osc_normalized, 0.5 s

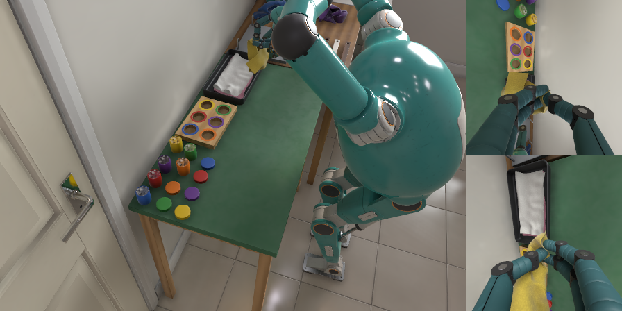R 434 -146 208, 41 0 -91, -91 -1 -41, 0, tips 0 -3 141, 12 6 145, -12 3 145. L 446 2 344, 70 0 -71, 71 0 70, 0, tips 0 2 143, 12 -1 144, -12 -5 147. Base. Camera 181 1010 1009, 21 -62 -76, -94 -33 1

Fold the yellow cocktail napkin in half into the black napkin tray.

[0.000, 0.000, 0.000, 0.000, 0.000, 0.000, 0.28, 0.000, -0.315, 0.113, 0.000, 0.276, 0.082, 0.000, 0.318, 0.091, 0.000, 0.000, 0.000, 0.000, 0.000, 0.000, 1.00, 0.000, 0.000, 0.000, 0.000, 0.000, 0.000, 0.000, 0.000, 0.000, 0.000, 0.000, 0.000]
